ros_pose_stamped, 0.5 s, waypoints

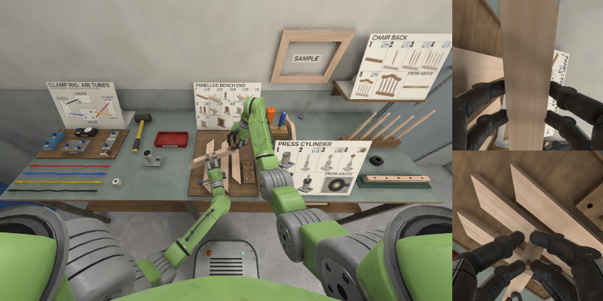R 602 -41 143, 0 29 -96, -76 -62 -19, 5, tips 18 -10 146, 18 10 146, -18 11 147, -18 -11 147. L 541 75 101, 97 21 -8, 5 15 99, 37, tips 18 25 145, 18 -27 146, -18 -27 146, -18 26 146. Base. Head 0 54. Camera 107 0 774, 58 0 -81, 0 -100 0
right_pose: {position: {x: 0.6024, y: -0.0411, z: 0.1426}, orientation: {x: -0.899, y: 0.412, z: 0.061, w: 0.133}}
right_gripper: {position: 0.0045}
right_thumb: {thumb_x: 0.0184, thumb_y: -0.0103, thumb_z: 0.1464}
right_index: {index_x: 0.0184, index_y: 0.0103, index_z: 0.1465}
right_middle: {middle_x: -0.0184, middle_y: 0.0105, middle_z: 0.1467}
right_ring: {ring_x: -0.0184, ring_y: -0.0105, ring_z: 0.1468}
left_pose: {position: {x: 0.5406, y: 0.0748, z: 0.1008}, orientation: {x: 0.422, y: 0.600, z: 0.499, w: 0.461}}
left_gripper: {position: 0.0368}
left_thumb: {thumb_x: 0.0185, thumb_y: 0.0255, thumb_z: 0.1454}
left_index: {index_x: 0.0184, index_y: -0.0273, index_z: 0.1456}
left_middle: {middle_x: -0.0184, middle_y: -0.0272, middle_z: 0.1456}
left_ring: {ring_x: -0.0184, ring_y: 0.0257, ring_z: 0.1457}
base: {forward: 0.0000, left: 0.0000, turn_left: 0.000}
head: {pan: 0.001, tilt: 0.944}

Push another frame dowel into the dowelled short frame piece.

right_pose: {position: {x: 0.6030, y: -0.0455, z: 0.1474}, orientation: {x: -0.899, y: 0.412, z: 0.061, w: 0.133}}
right_gripper: {position: 0.0160}
right_thumb: {thumb_x: 0.0184, thumb_y: -0.0163, thumb_z: 0.1464}
right_index: {index_x: 0.0184, index_y: 0.0162, index_z: 0.1464}
right_middle: {middle_x: -0.0184, middle_y: 0.0151, middle_z: 0.1454}
right_ring: {ring_x: -0.0184, ring_y: -0.0150, ring_z: 0.1457}
left_pose: {position: {x: 0.5410, y: 0.0744, z: 0.1015}, orientation: {x: 0.421, y: 0.600, z: 0.499, w: 0.462}}
left_gripper: {position: 0.0222}
left_thumb: {thumb_x: 0.0184, thumb_y: -0.0088, thumb_z: 0.1289}
left_index: {index_x: 0.0184, index_y: 0.0212, index_z: 0.1182}
left_middle: {middle_x: -0.0184, middle_y: 0.0212, middle_z: 0.1182}
left_ring: {ring_x: -0.0184, ring_y: -0.0218, ring_z: 0.1181}
head: {pan: 0.002, tilt: 0.943}
